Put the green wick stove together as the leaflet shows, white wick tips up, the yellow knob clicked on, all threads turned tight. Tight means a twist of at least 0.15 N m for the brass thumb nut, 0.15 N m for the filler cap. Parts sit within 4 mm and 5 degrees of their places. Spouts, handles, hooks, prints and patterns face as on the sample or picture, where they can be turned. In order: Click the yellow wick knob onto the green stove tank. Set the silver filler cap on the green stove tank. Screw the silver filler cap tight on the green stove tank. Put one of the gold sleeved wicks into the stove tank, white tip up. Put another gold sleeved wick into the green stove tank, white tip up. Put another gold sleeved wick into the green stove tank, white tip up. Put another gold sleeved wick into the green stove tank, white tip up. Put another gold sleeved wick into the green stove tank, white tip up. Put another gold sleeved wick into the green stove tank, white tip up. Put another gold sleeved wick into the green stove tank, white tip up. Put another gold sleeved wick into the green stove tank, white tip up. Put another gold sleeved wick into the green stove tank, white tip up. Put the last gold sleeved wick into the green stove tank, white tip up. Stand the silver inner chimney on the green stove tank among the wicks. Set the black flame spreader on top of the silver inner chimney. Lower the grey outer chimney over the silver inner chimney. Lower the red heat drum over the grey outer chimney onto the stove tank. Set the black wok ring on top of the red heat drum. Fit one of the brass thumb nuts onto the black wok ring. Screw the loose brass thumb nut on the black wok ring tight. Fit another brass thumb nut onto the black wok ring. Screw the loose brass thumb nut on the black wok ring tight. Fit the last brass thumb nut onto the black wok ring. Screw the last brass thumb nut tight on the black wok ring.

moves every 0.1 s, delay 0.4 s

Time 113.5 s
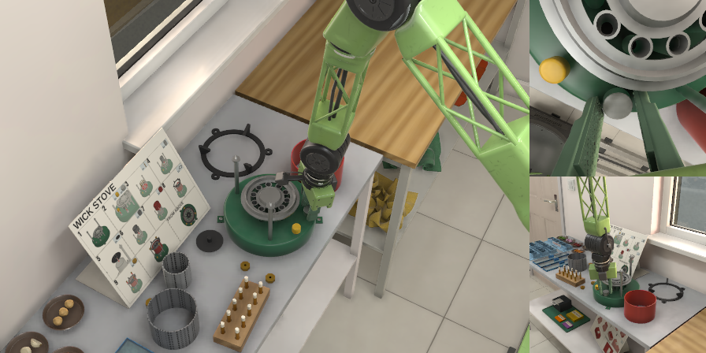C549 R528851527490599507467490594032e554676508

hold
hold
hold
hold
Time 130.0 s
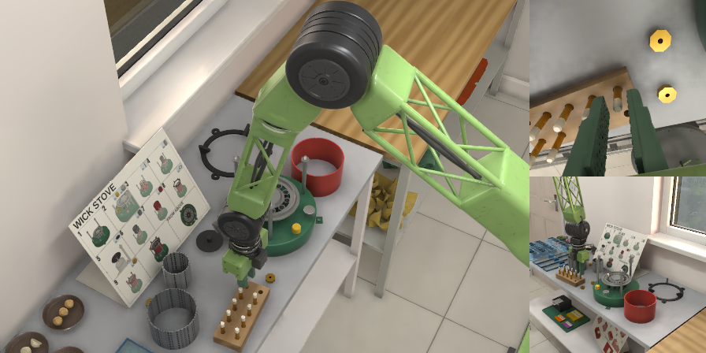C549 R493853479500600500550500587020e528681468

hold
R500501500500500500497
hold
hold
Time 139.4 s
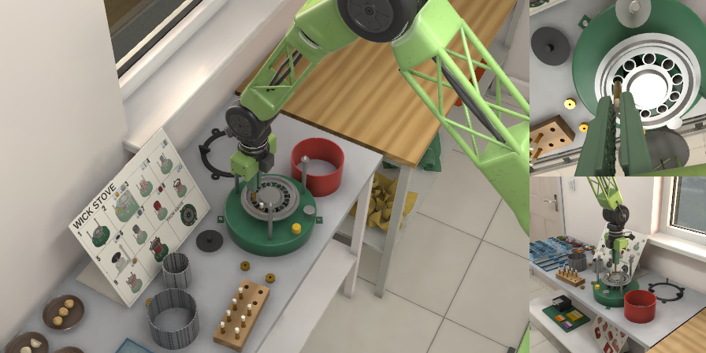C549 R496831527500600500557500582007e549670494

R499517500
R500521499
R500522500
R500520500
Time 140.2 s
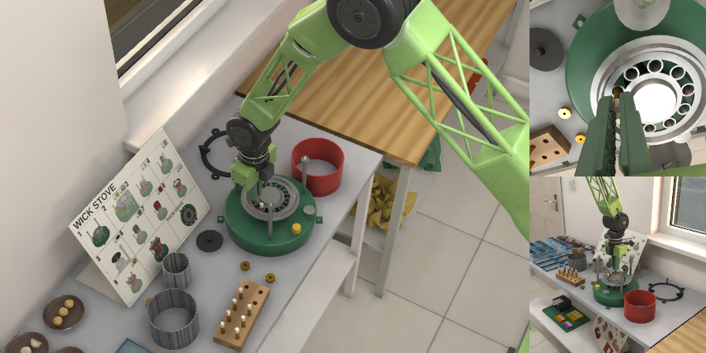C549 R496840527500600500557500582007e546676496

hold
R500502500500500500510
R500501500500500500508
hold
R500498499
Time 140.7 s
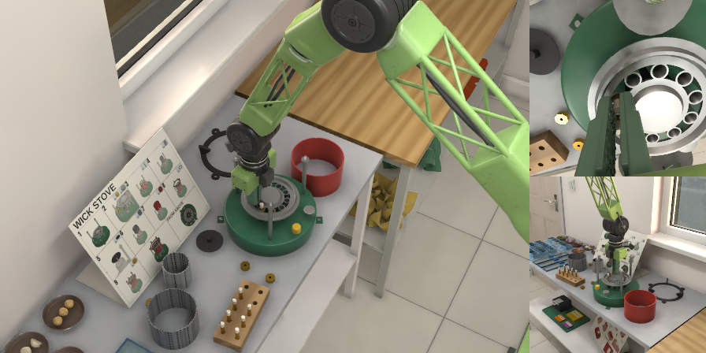C549 R496843527500600500557500582007e544679498

R500490498
R499482495500500500505
R497482478500499500500
R495488460500498500500
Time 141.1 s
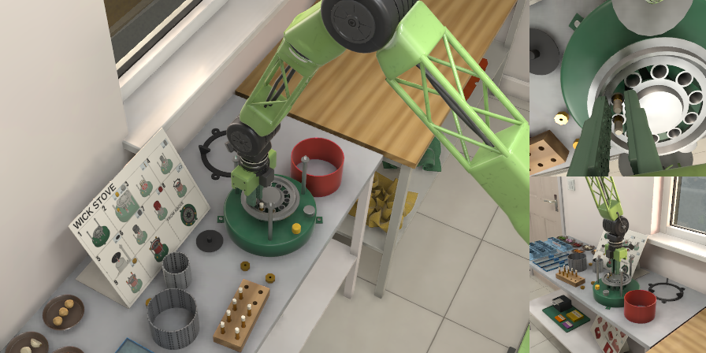C549 R496843527500600500557500582015e544679498

R493494449500498500500
R493500448500498500500
R492504447499498500500
R493504446499498500500
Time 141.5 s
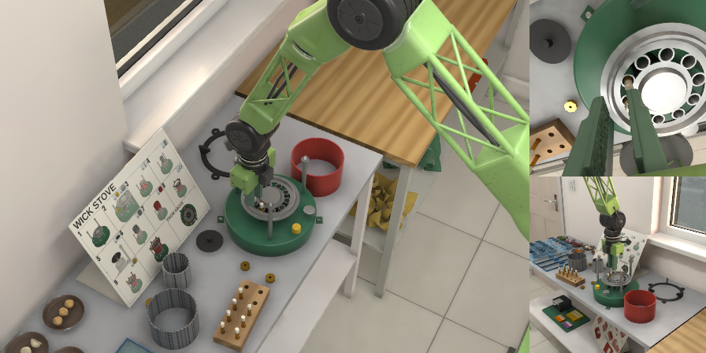C549 R496837521500600500556500583020e545674494

R493506446500498500500
R493510448500498500500
R494516452500498500500
R495522459499498500500
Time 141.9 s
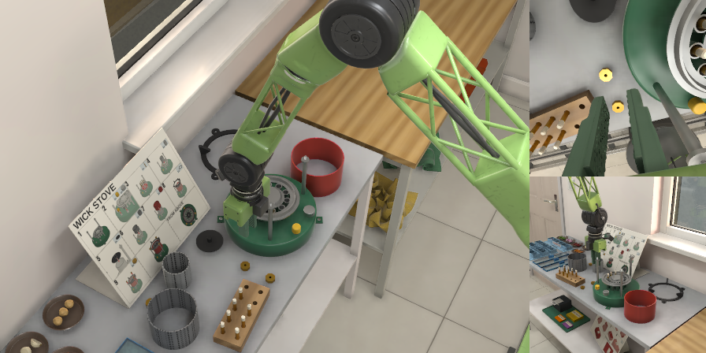C549 R493837498500600500554500584020e541671479

R496524473499498500500
R498520488
R500511496
R500504499
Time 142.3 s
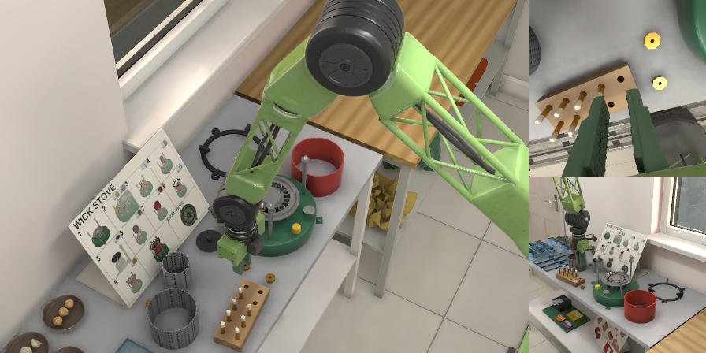C549 R490842477500600501551500586020e535672465

hold
hold
R500505500
R500509500
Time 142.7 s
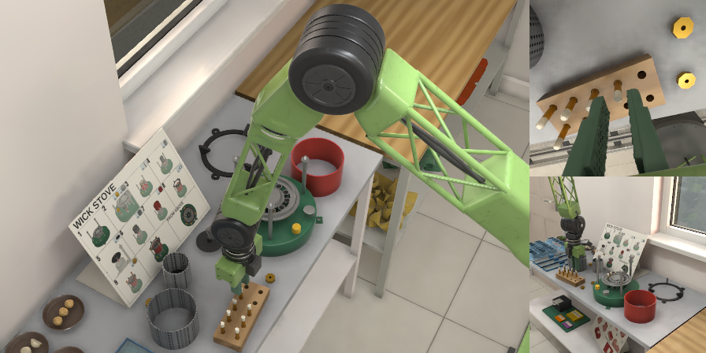C549 R490849472500600500550500586020e529678461

R500511501
R500508501
R500505500
hold
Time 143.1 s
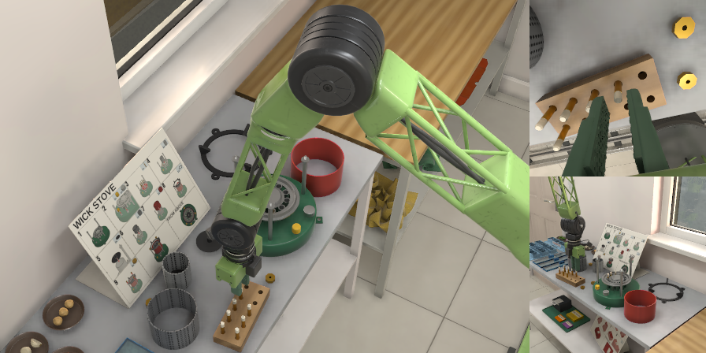C549 R490850472500600500550500586020e528678461

hold
R500500500500499500486
hold
R500501500
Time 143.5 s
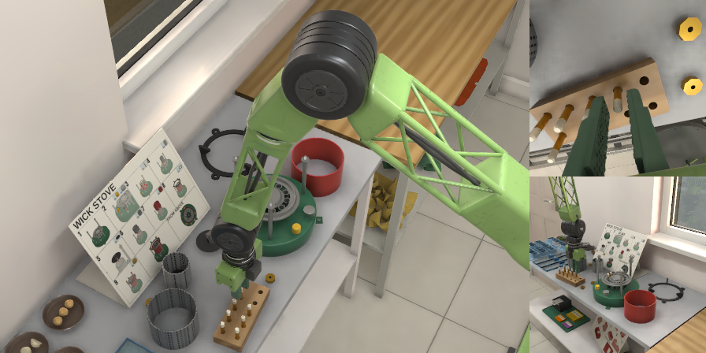C549 R489853472500600500550500586020e526681462

hold
hold
hold
R500500500500500500497
hold
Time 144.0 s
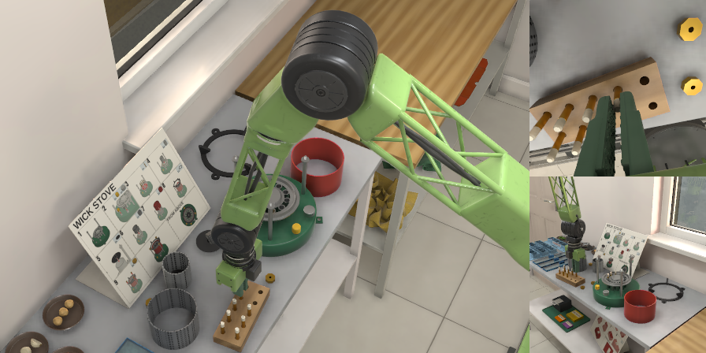C549 R489853472500600500549500587008e526681462

hold
hold
hold
R500490500500500500504
R501479501
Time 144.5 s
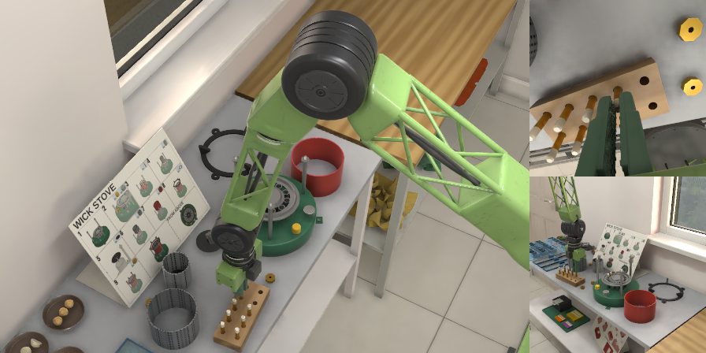C549 R489853472500600500549500587007e526681462

R505470504500497500500
R511469510500493500500
R523473521500489500500
R534478531500486500500
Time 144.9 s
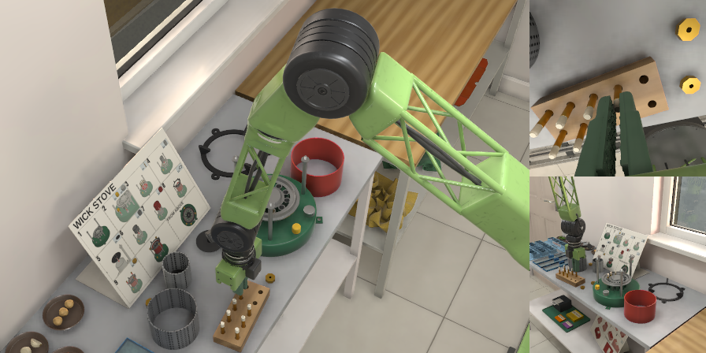C549 R489851472500600500549500587007e527680462

R539483536500485499500
R540485537500485499500
R537486540500485500500
R533487543500485500500
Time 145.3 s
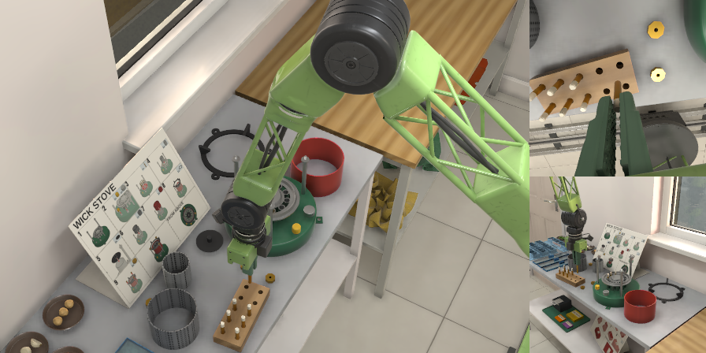C549 R496839478499600500539500592007e536669464

R523487547501484500500
R512488551501484499500
R497491552500484499500
R487496548500485500500
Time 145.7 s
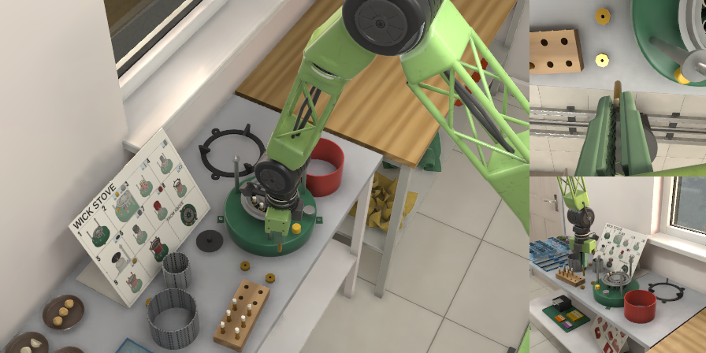C549 R513832495499600499517501599007e549662476

R487505534501488500500
R492511519501491500500
R497509508
R499503503
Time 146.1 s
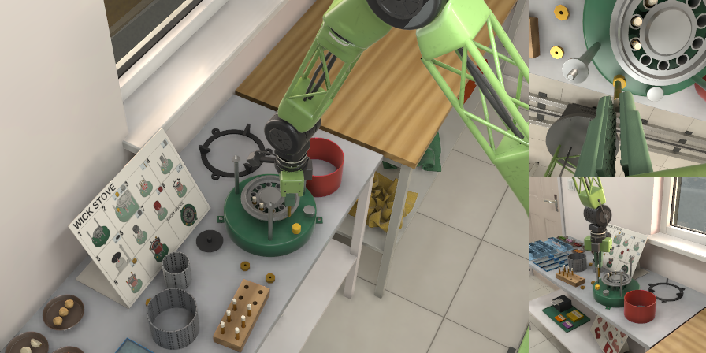C549 R515828516500600499493501600007e558660488

hold
hold
R500505500
R500510500
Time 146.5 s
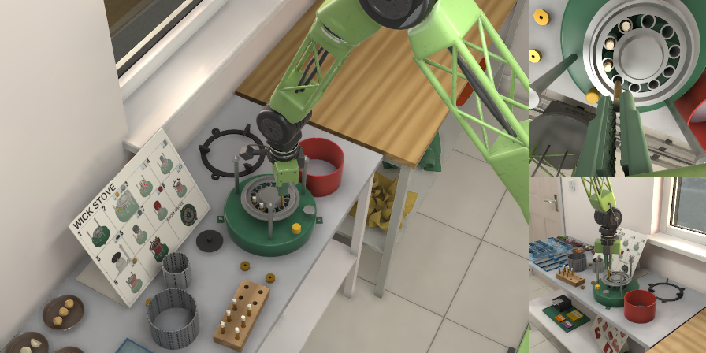C549 R512831524500600500483500598007e556665495

R500516500
R500520500
R500522500
R500521500
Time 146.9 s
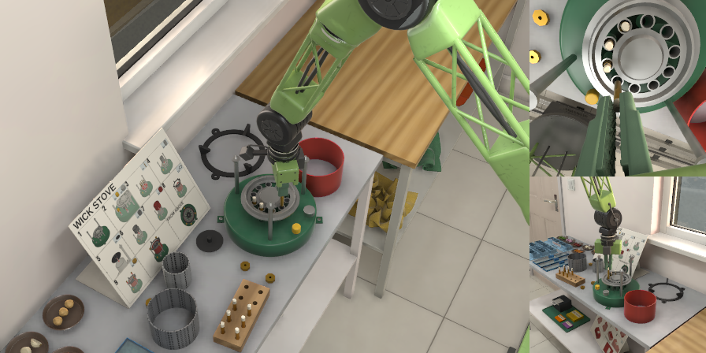C549 R512833524500600500483500599007e555666495

R500515500
R500511500
R500507500
hold
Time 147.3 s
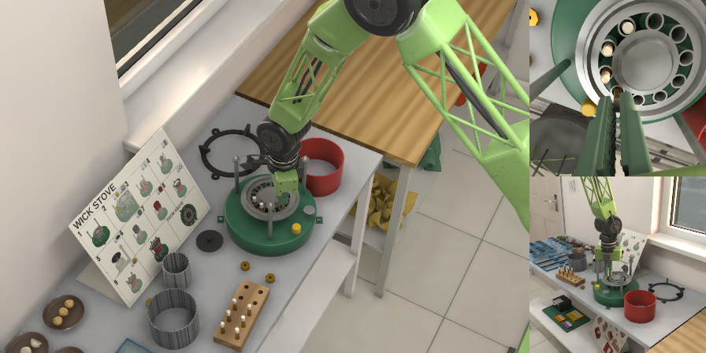C549 R512840524500600500483500599007e552670497

hold
R500502500500500500510
R500501500500499500508
hold
R500498500500500500500
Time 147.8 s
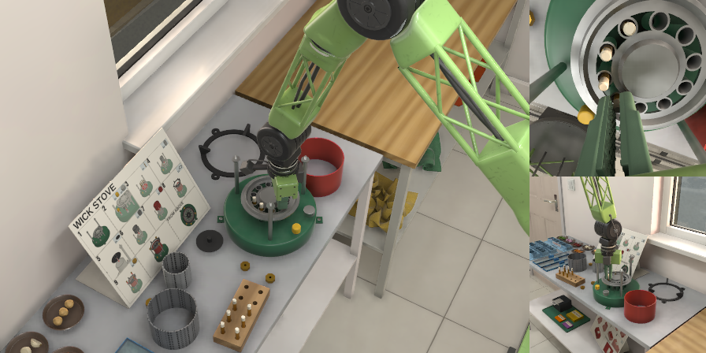C549 R512843524500600500483500599007e550673499

R500490499500502500500
R502481496500503500505
R510481480500508500500
R516488463500513500500
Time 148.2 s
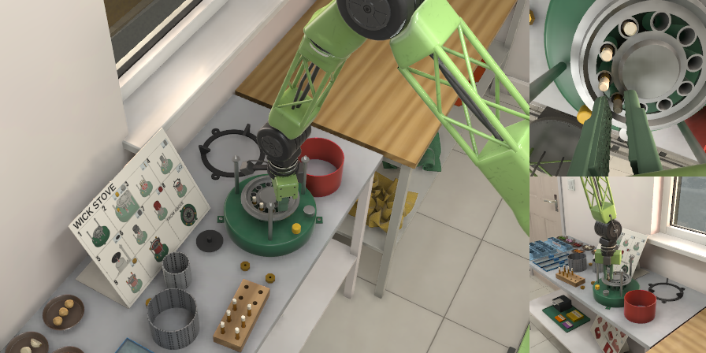C549 R512843524500600500482500598015e550673499

R517497451500514500500
R511504448500514500500
R499508448500515500500
R488508448499515500500
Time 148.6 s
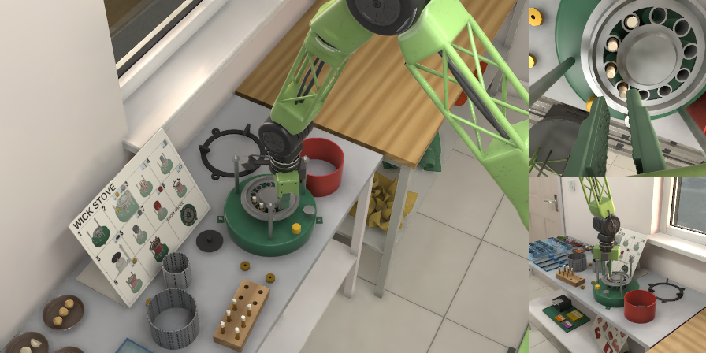C549 R514837521500600500488500599020e553668495

R478508451499514500500
R472508453500513500500
R468508455500513500500
R468509456499513500500
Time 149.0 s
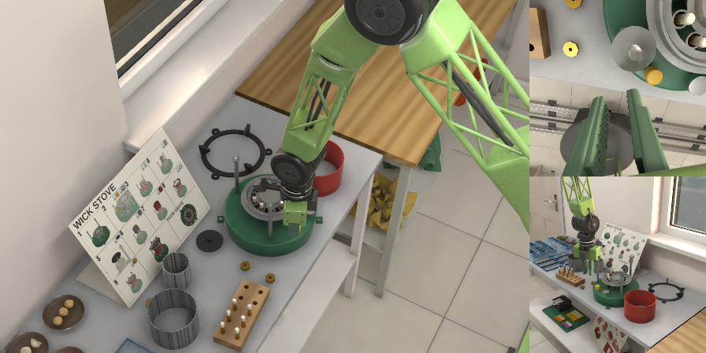C549 R518838499500600501510499600020e549664483

R468512458499514500500
R471515461500513500500
R478515472500510500500
R488514484500507500500
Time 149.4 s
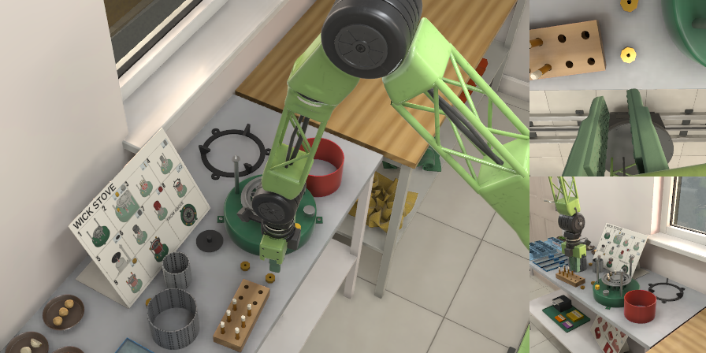C549 R508841479500600501530499596020e540667467

R495509494500504501500
hold
hold
R500500501499500500500
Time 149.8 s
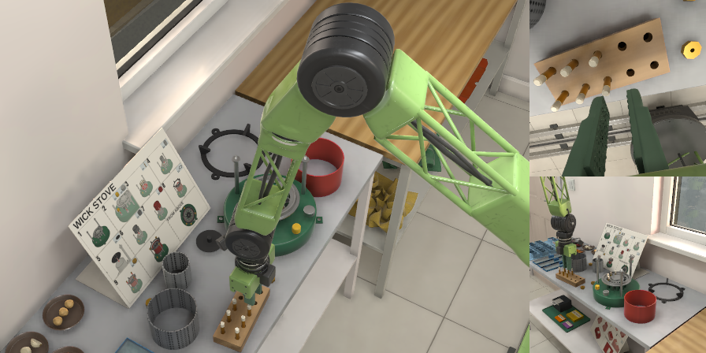C549 R496847463500600500546499589020e530674455

hold
hold
R500505500
R500509500
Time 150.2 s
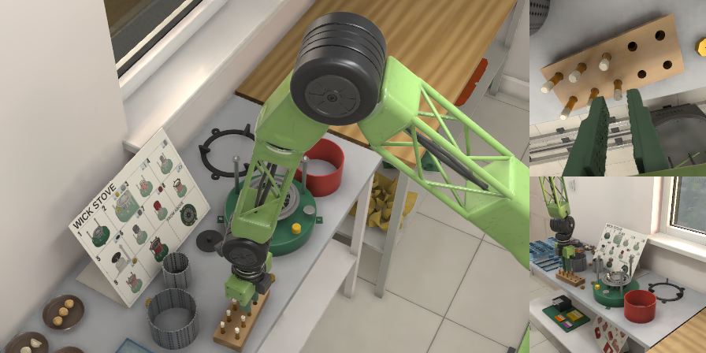C549 R495849461500600500550500587020e528675454

R499511500
R500509500
hold
hold
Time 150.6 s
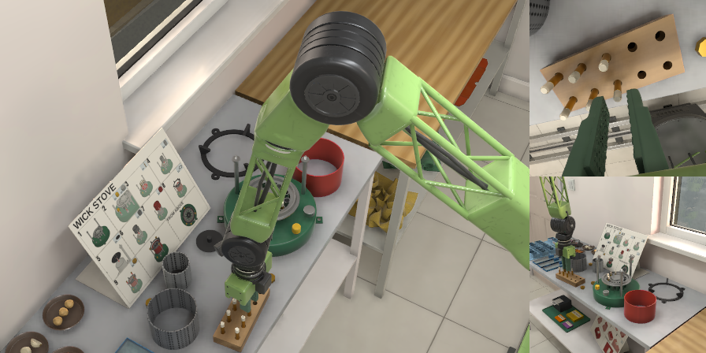C549 R495850461500600500550500587020e528676454

R500500500500500500486
hold
hold
hold
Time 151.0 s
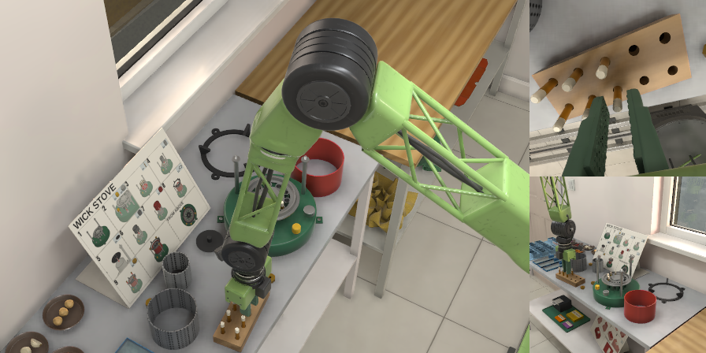C549 R495853461500600500550500587020e526679455

hold
R500500500500500500497
hold
hold
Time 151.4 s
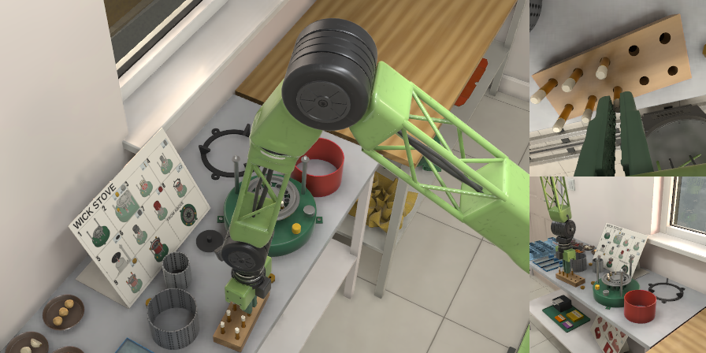C549 R495853461500600500550500587008e526679455

R500490500
R500480501
R502469502500499500500
R504467506500498500500
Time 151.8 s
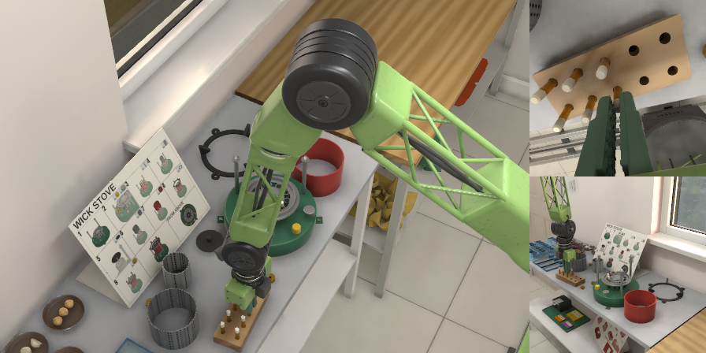C549 R494853461500600500550500587007e526679455

R513467519500496500500
R522472532500494500500
R527480541500494500500
R529486544500494500500
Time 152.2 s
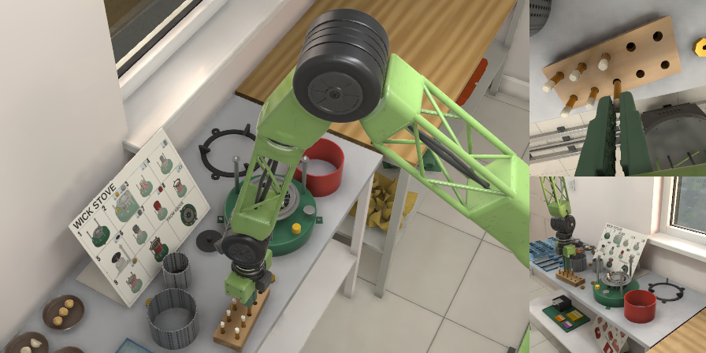C549 R495846462500600500549500587007e531673454

R530492545500494499500
R530493545501494499500
R529494546501495500500
R526494548500495500500
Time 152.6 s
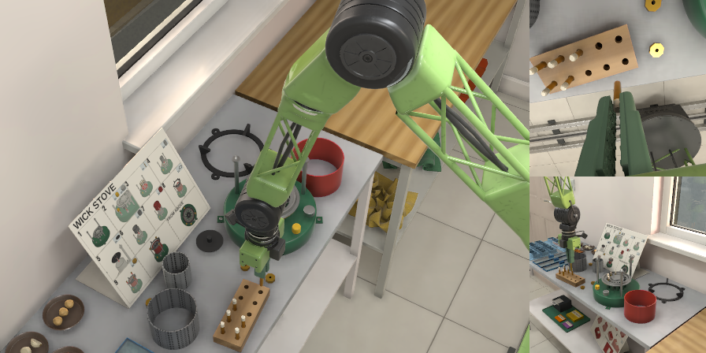C549 R503834474499600500543501590007e542663462

R521494550500494500500
R514494551500494500500
R505494552501494499500
R496494552501494499500
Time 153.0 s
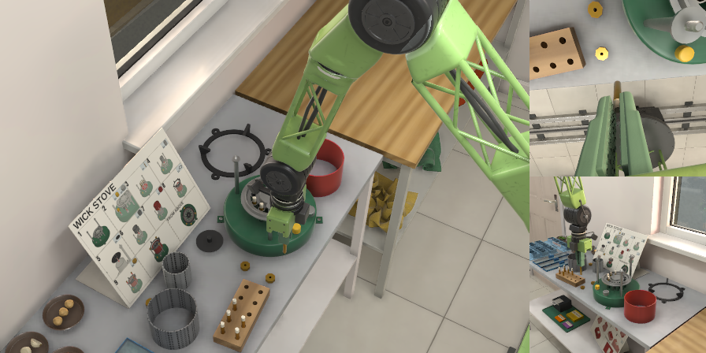C549 R515831493500600500535500594007e552659476

R488498550500494500500
R485502547500495500500
R487509533501496500500
R492511518501497500500
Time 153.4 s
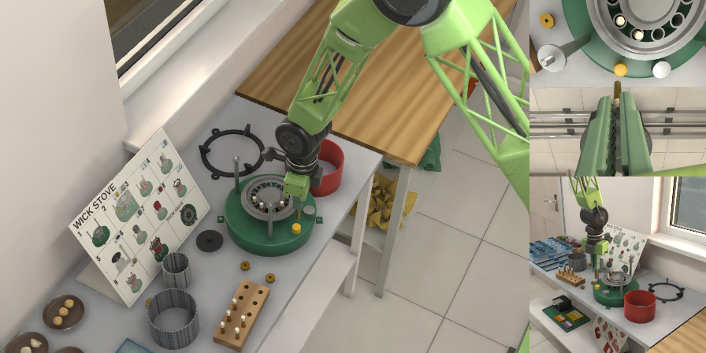C549 R521828515500600500526500596007e560659490

R497508507500498500500
hold
hold
hold
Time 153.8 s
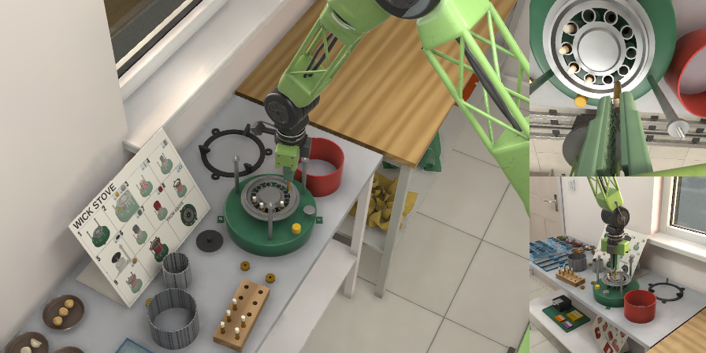C549 R516829534500600500519500598007e560664500

R499505500
R500509500
R500517500
R500521500
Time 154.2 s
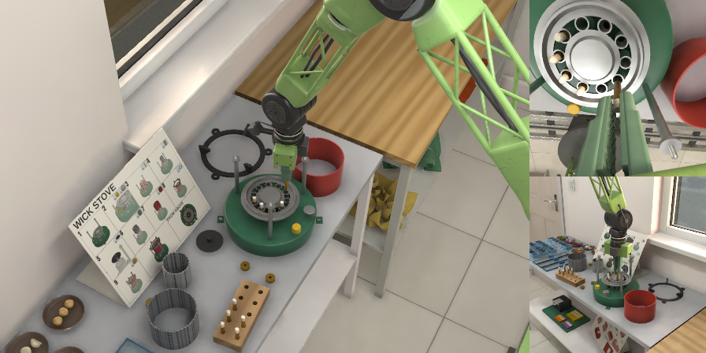C549 R515831535500600500517500599007e559666502

R500522500
R500520499
R500516500
R500512500
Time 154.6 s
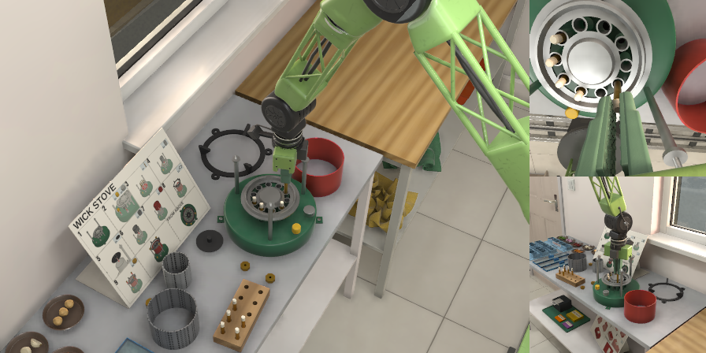C549 R515834535500600500517500599007e557669503

hold
hold
R500502500500500500508
R500501500
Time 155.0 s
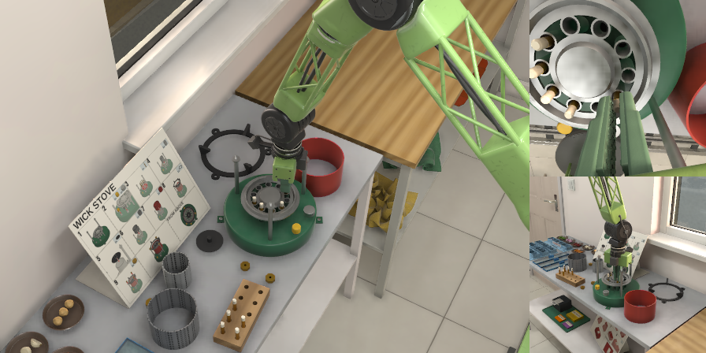C549 R515842535500600500517500599007e554674506

hold
R500499500
R500490499
R501481495500501500505
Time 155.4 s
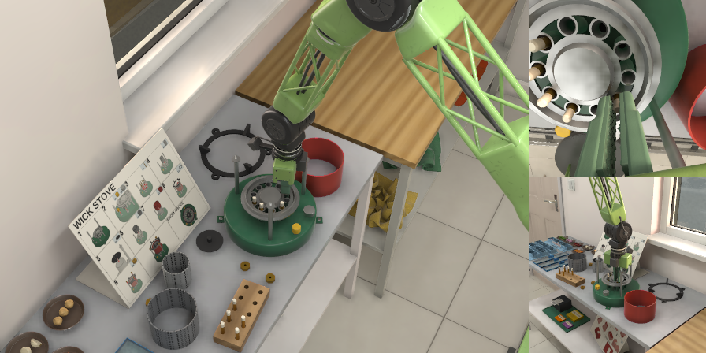C549 R515843535500600500517500599009e553675506

R505481479500504500500
R510488461500506500500
R510496450500506500500
R507502447500506500500
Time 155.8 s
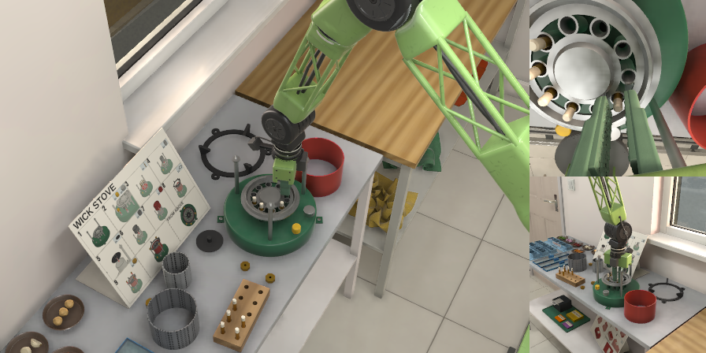C549 R515842535500600500517500599015e554674506

R497507448500506500500
R488506449500506500500
R479506451500506500500
R473507454499506500500
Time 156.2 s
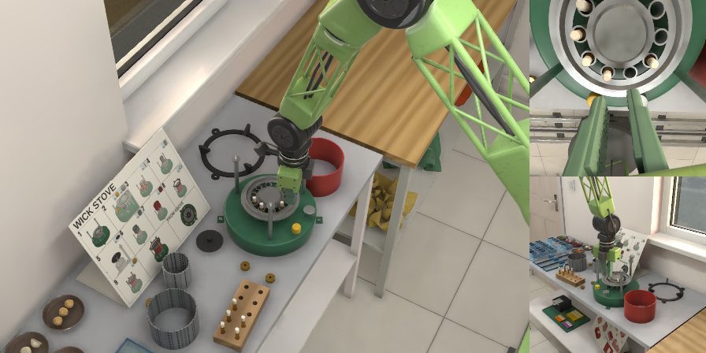C549 R518836521500600500524500597020e555666496

R468507456499506500500
R466507458500506500500
R465507458500506500500
R465508459499506500500
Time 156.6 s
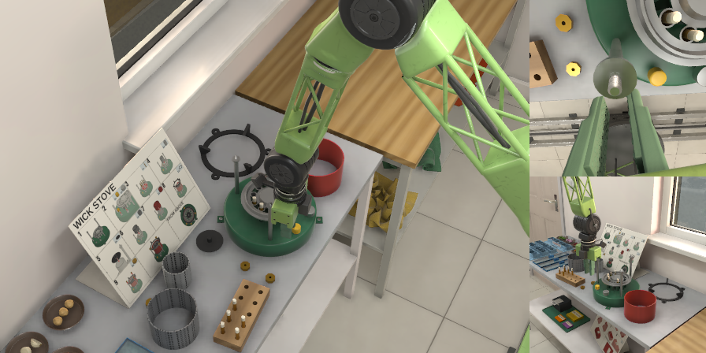C549 R514839500500600501533499594020e547666482

R466511461499506500500
R469513464500506501500
R478515474500504501500
R487513485500503500500
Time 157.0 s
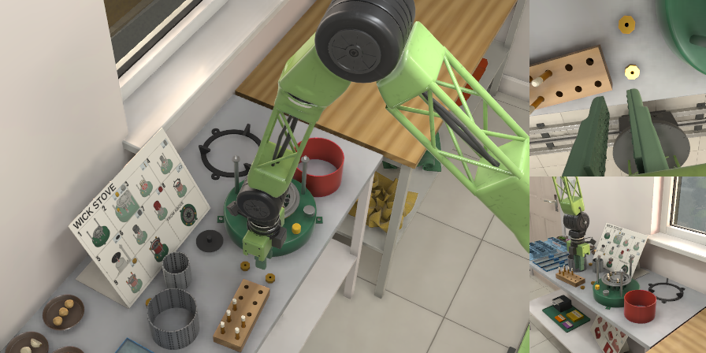C549 R500842481500600501541499591020e537670468

R495509494
hold
hold
hold
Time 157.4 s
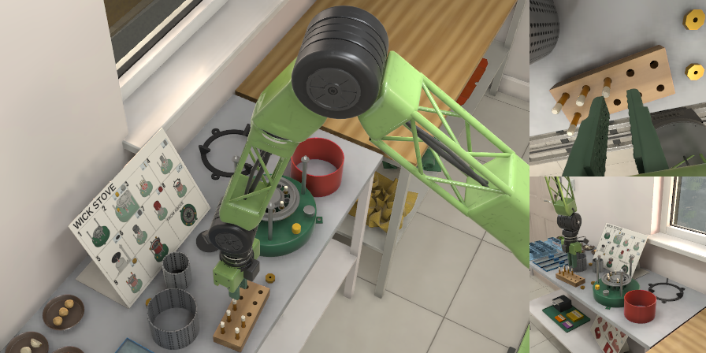C549 R488847466500600500548500588020e529676456

R500504500
R500508500
R499511500
R499509500
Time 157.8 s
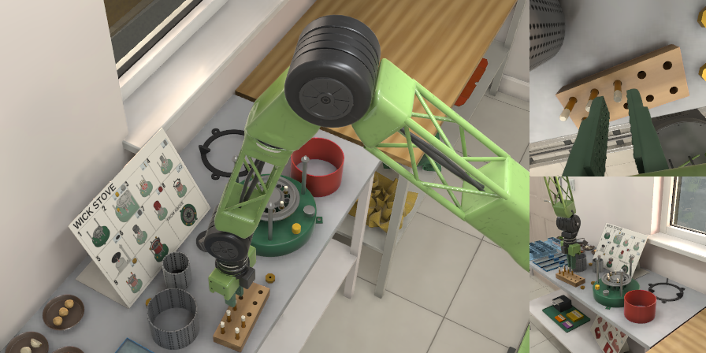C549 R487849465500600500550500587020e527678455

R500505500
hold
hold
R500501500500500500486
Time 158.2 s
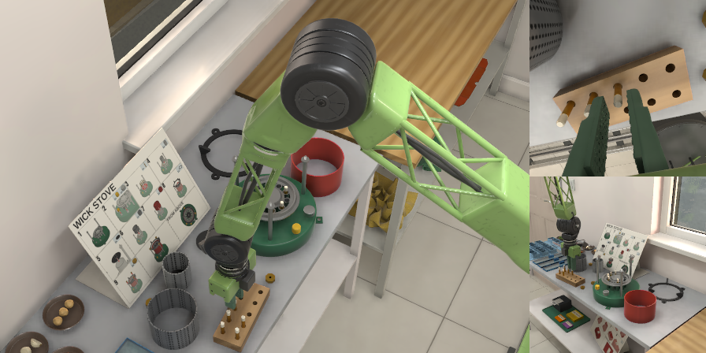C549 R486852465500600500550500587020e525680456

hold
hold
hold
hold
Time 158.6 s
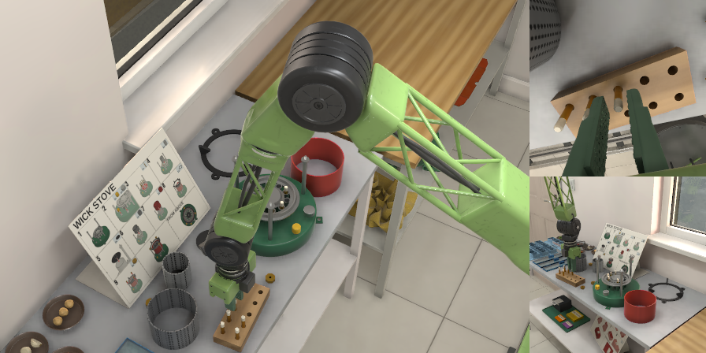C549 R486853465500600500550500587020e524681456

hold
R500500500500500500497
hold
hold
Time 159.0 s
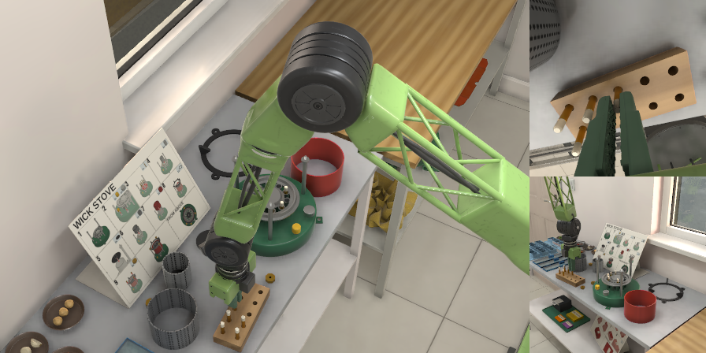C549 R486854465500600500550500587007e524681456

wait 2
R500491500
R501481501500501500500
R503472503500504501500
R506471507500507500500
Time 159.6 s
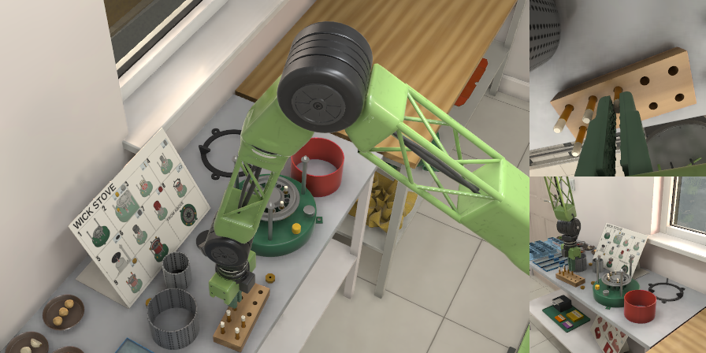C549 R486854465500600500550500587007e524681456

R515475515500512500500
R523482524500516500500
R528487529500518500500
R529488531500518500500
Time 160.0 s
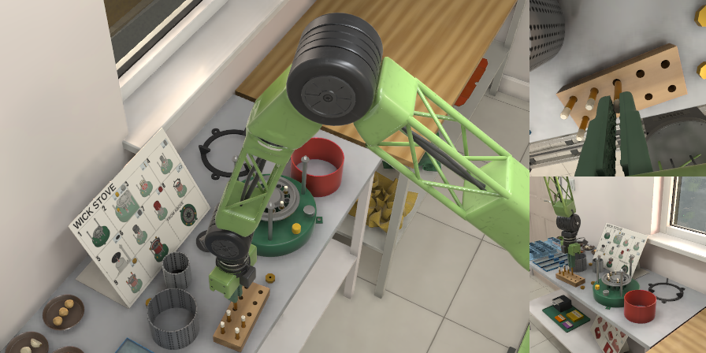C549 R487847465500600500552500586007e529676456

R532490532500518500500
R532491533500518500500
R531491533500518499500
R530492534500518499500
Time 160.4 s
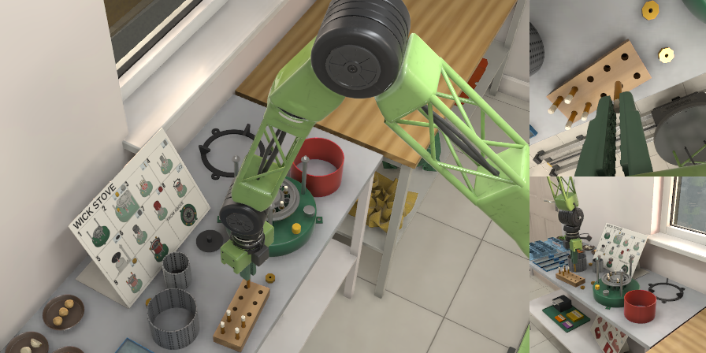C549 R495838474500600500569500573007e537668462

R526492536500518500500
R523491536500518500500
R517492537500518500500
R511492538500518500500
